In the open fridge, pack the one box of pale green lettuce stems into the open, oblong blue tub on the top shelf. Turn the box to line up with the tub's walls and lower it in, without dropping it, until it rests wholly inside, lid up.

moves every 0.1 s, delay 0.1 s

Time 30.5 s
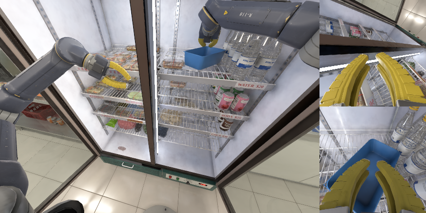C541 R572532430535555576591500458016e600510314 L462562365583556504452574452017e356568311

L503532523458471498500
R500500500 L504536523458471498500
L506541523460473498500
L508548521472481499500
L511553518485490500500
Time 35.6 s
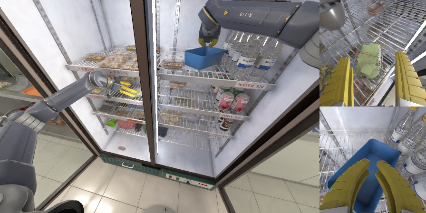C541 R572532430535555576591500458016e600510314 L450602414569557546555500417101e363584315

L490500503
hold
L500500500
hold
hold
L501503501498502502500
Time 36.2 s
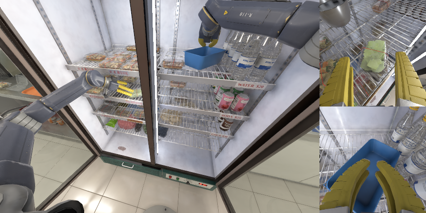C541 R572532430535555576591500458016e600510314 L445602415567557547558500418101e362583314

L501506503497504503500
L501508504497505504500
L502509503497505505500
L505509504
L508509505499501502500
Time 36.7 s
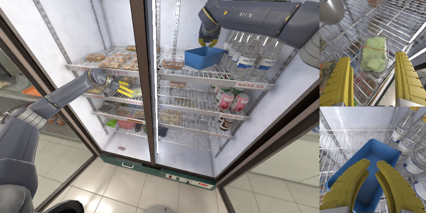C541 R572532430535555576591500458016e600510314 L446605417566563540552500414101e365582318

L506507504
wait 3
L500499500500500500460
L500500500500500500460
L500500500500500500460
hold
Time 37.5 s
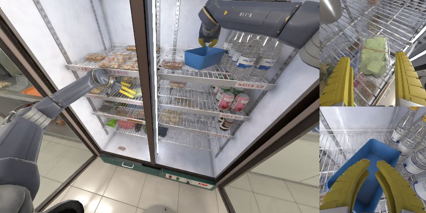C541 R572532430535555576591500458016e600510314 L448607418566564539551500414101e368583320

L500500500500500500461
hold
hold
L500500500
hold
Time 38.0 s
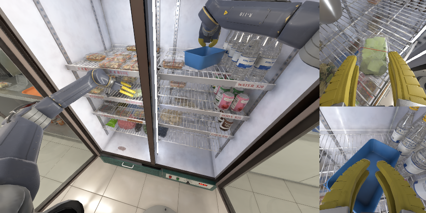C541 R572532430535555576591500458016e600510314 L448607418566564539551500414074e368583320

hold
hold
hold
R495498491500500500540 L499495499
R488497480500500500540 L497490498
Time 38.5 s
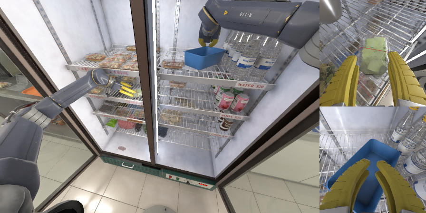C541 R572532430535555576591500458016e600510314 L448607418566564539551500414073e368583320

R481494469500500500540 L493488496501500499500
R477494462500500500540 L489490493501501498500
R474494457500500500540 L486493488501503498500
R473495455500500500540 L486495483501505498500
R473496454499500501540 L491497477501509498500
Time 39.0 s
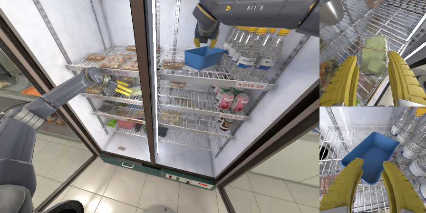C541 R560529411535554577591500458054e603502308 L443602414568563538549500413073e364581317

R473498454499501501540 L496499473500513499500
R472499454499501500533 L499499471500515499500
R471500454 L499499471500516499500
R471501454 L499500471500516499500
R472501455 L499500471500516499500
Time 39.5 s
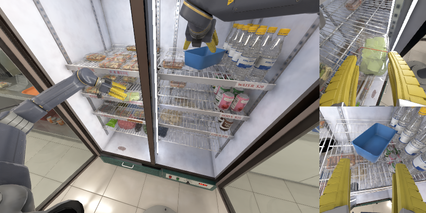C541 R546528387535553577591500458101e602491302 L441602399577561521526500403073e358580311

R471502455 L499499471500516499500
R469503455 L499499470500516500500
R469504456499498500500 L498496468500516500500
R468504457498494500500 L496492466500516500500
R468504458497488500500 L494486462499516500500
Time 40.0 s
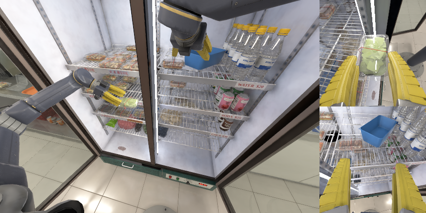C541 R530530363533554577592500460101e593482298 L440601383580560498498501400073e355578308

R467505460497483500500 L492481459499515501500
R470505464497479500500 L491477458500515501500
R471504469497478499500 L493475458500515501500
R473504474497478499500 L498471461500513501500
R474504476496477500500 L502468465500511501500
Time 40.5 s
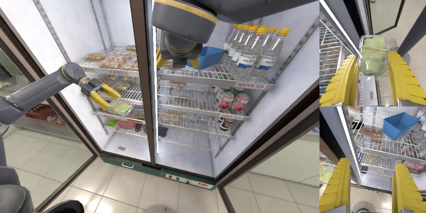C541 R514532344508557582600497493101e594482297 L436590361575562477471500404073e350572302

R476503478496477500500 L508465471500509501500
R476503481497477500500 L514463478499507500500
R475503483497477500500 L518463483499505500500
R476503484497477499500 L521462487500503500500
R476502485497477499500 L523462489500502500500e511488518
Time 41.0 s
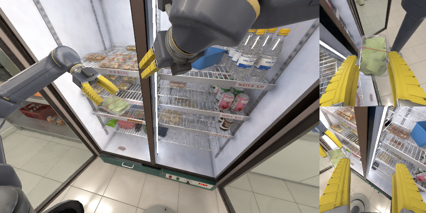C541 R501533333475561575594497533101e600490301 L443571348571563468459500409073e350566304

R475502487497477500500 L522462490500502500500
R474502489497477500500 L522462490500502500500
R474502491497477500500e502523514 L522463490500502500500
R472501494497478500500 L520467491500502500500
R473500496498480500500 L517471492
